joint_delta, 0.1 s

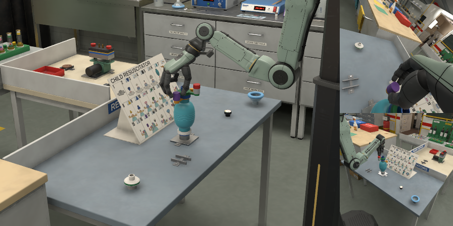R joints -19 1 116 23 -88 -36, 475 235 235, 1 0 -100, 50 86 1, 32, tips 19 30 148, 31 82 150, 9 82 150, -14 49 79. Torso joints 771. Base. Camera -982 1617 994, 68 -62 -39, -68 -73 -2

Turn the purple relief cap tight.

R530552436594411319495t500506499i499497499m499497499r500500499 B500500500
